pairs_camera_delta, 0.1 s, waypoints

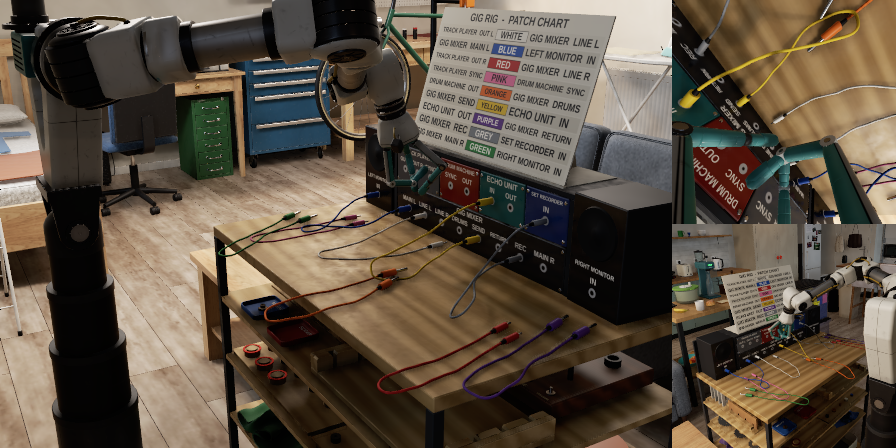R 171 -44 1605, 30 84 45, -79 -5 61, 30, tips 0 -15 167, -30 -17 131, -12 7 167. Base. Camera 569, -2 -95 -31

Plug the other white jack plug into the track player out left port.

position x=+8 y=+30 z=+14 rotation rx=+0.1 ry=+0.2 rz=-0.2 grip=+2 thumb thumb_x=+0 thumb_y=+0 thumb_z=-1 index index_x=-2 index_y=-2 index_z=-2 middle middle_x=+0 middle_y=-1 middle_z=-1 | base forward=+0 left=-1 turn_left=+0.0
